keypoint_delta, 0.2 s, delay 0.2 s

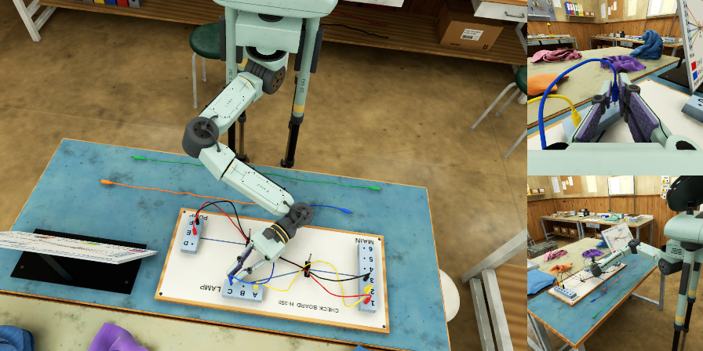R -23 971 360, -72 11 -69, -69 0 72, 10. Base. Camera 1860, 4 82 58, 100 -5 0

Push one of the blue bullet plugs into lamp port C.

R500512500493499507508499492
